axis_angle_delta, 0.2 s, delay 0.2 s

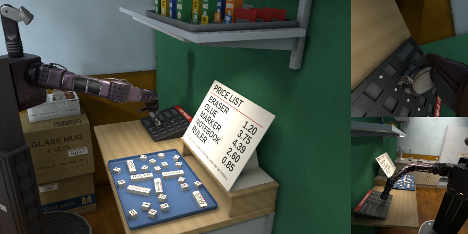R 511 -425 55, 20 -34 -92, 64 75 -14, 17, tips 12 24 104, 20 54 105, 5 54 105, -9 36 47, -18 35 43. Base. Camera -780 -1254 758, 80 44 -40, 49 -87 1

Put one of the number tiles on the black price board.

position: 0.1 -0.3 -0.4; rotation: 0.98 0.03 0.17 10.3; gripper: 0.2; thumb: 0.0 1.4 -0.4; index: -0.1 -0.5 -0.1; middle: 0.0 -0.7 -0.2; ring: 0.0 0.0 0.0; little: 0.1 -0.1 0.1
base: 0.0 0.0 0.0
